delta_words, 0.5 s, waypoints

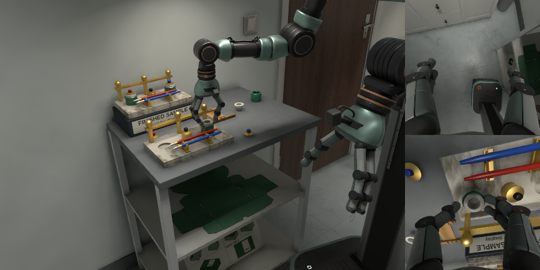R -9 458 1000, -3 100 1, -91 -2 -42, 44, tips 0 -31 146, 12 30 147, -12 30 147. L 218 362 482, -40 91 -12, -30 0 96, 126, tips 0 75 145, 12 -74 147, -12 -74 147. Base. Camera 534, -3 46 89, 100 6 0

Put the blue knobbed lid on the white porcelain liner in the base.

R right 66 up 15 away 1 ccw 4 tipright 1 close 18t500509500i500492500m500490500 L right 0 B500500500
